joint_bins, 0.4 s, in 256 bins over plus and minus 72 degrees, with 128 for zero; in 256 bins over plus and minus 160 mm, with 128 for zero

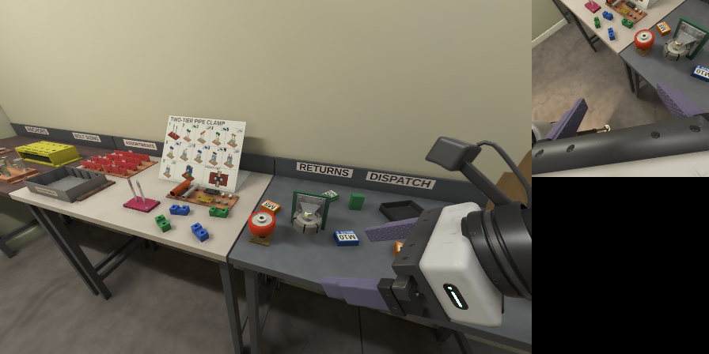R joints 102 80 -22 130 -41 98 4, 432 -114 300, 50 51 -70, 69 -72 -3, 110. Torso joints 628. Base. Camera 260 4 515, 87 1 -49, 1 -100 0

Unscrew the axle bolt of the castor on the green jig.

128 128 128 128 128 128 128 255 128 133 87 128
